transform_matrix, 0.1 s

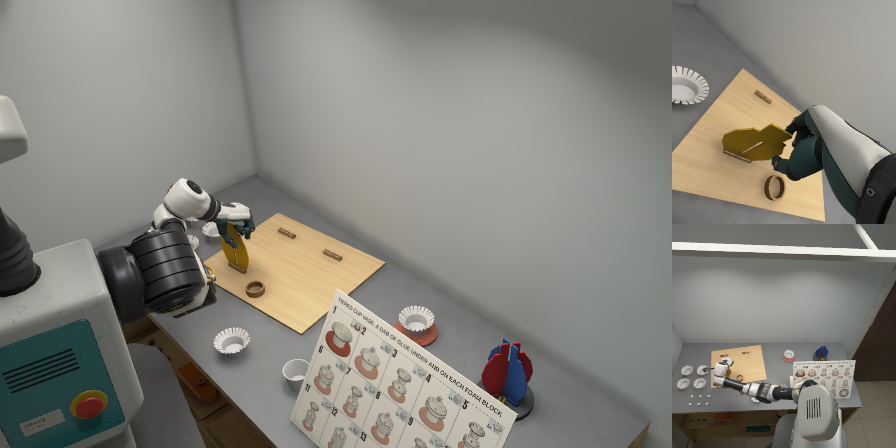R 570 -453 120, -6 -11 -99, 27 -96 10, 15, tips 15 26 124, 15 67 125, 6 44 74, -10 40 66, -22 39 59. Base. Camera -776 -97 1117, 74 -34 -58, -46 -89 -6
matrix: 0.962 0.267 -0.057 0.570 0.259 -0.959 -0.114 -0.453 -0.085 0.095 -0.992 0.120; gripper: 0.015; thumb: 0.015 0.026 0.124; index: 0.015 0.067 0.125; middle: 0.006 0.044 0.074; ring: -0.010 0.040 0.066; little: -0.022 0.039 0.059
base: 0.000 0.000 0.000

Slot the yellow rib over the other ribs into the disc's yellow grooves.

matrix: 0.962 0.267 -0.058 0.570 0.259 -0.959 -0.114 -0.453 -0.086 0.095 -0.992 0.120; gripper: 0.009; thumb: 0.016 0.030 0.124; index: 0.015 0.063 0.125; middle: 0.006 0.043 0.074; little: -0.021 0.039 0.059
